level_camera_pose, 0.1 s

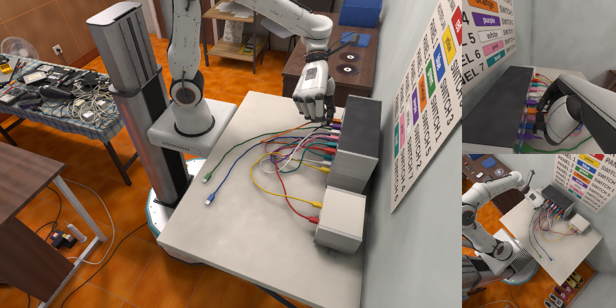R 286 584 670, 37 87 -32, -57 -5 -82, 0, tips 21 55 154, 26 77 157, 9 62 102, -14 57 91, -30 56 82. Base. Camera 698, -4 73 68, 100 5 0
R572646417537587468443495418000t500500500i500500500m500500500r500500500l500500500 B500500500

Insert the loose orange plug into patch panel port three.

R574645417538587468443494418000t505517492i503484491m500500495r500500496l501501496
